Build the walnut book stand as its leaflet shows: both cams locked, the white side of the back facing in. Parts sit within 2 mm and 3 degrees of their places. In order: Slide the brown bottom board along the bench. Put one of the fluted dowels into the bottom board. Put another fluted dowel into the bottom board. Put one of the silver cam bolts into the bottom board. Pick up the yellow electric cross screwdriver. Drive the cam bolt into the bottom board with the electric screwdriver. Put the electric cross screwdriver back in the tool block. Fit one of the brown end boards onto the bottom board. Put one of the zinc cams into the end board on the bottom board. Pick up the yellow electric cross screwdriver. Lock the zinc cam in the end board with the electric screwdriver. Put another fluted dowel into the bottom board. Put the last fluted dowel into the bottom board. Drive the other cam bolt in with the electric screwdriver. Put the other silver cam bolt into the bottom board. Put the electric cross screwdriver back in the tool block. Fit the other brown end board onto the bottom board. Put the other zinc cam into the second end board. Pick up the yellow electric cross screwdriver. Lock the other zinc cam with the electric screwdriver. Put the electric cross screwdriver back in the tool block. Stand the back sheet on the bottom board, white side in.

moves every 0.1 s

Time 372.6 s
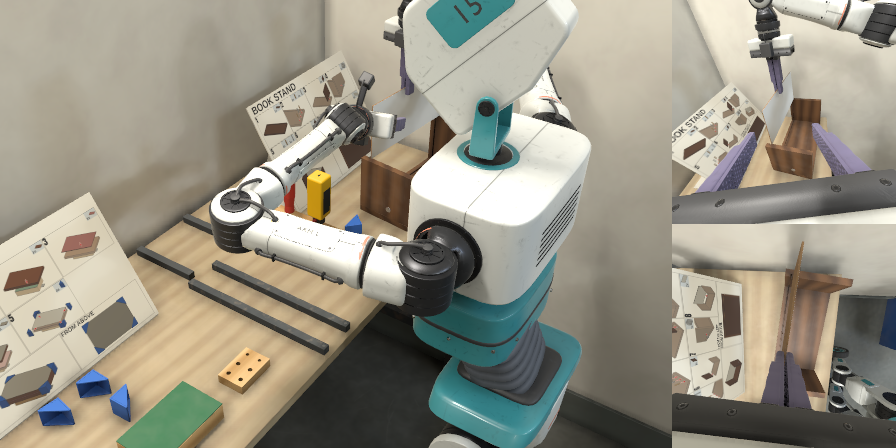C536 R541716682500600500577500436002e600673644 L521698615529542586595500468090e459680496

hold
hold
hold
R500500500
hold
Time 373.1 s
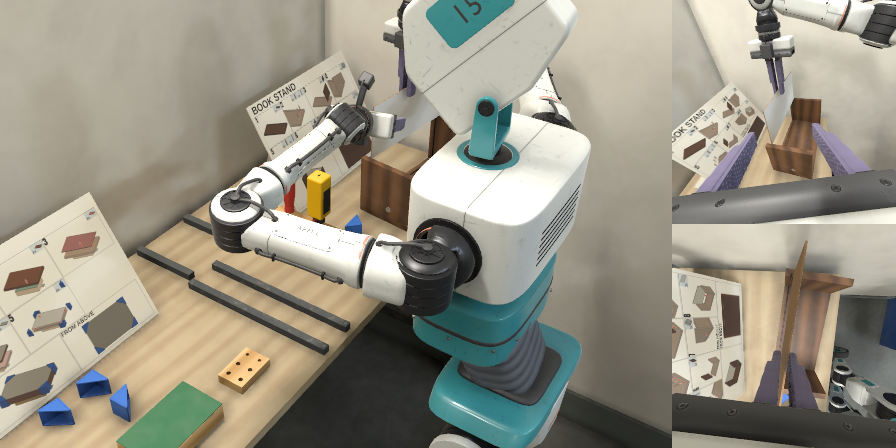C536 R541717682500600500577500436012e600673644 L521698615529542586595500468090e459680496

R501509501
R502527503
R503539504
R503541503
R502535502
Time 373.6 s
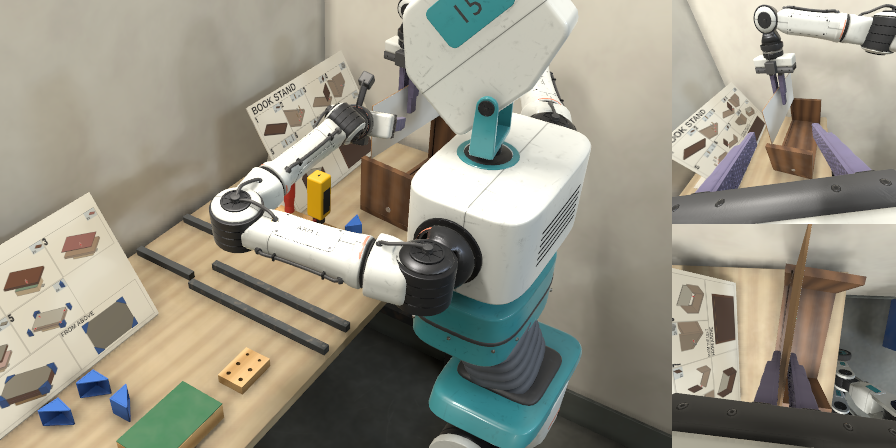C536 R542731684500600499577500436012e603679644 L521698616529542586595500468090e459680496

R501527501
R500517500
R500508500
hold
hold
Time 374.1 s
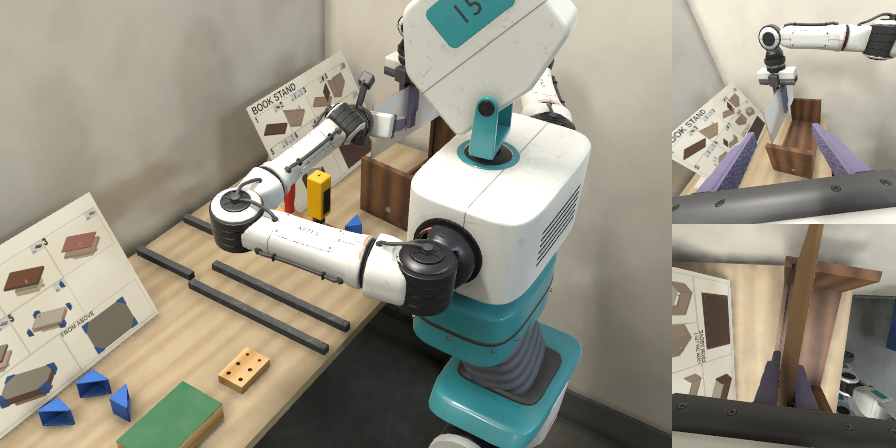C536 R542739684500600500577500436012e605682644 L521698615529542586595500468090e459680496

R500499500500500500488
hold
hold
hold
hold
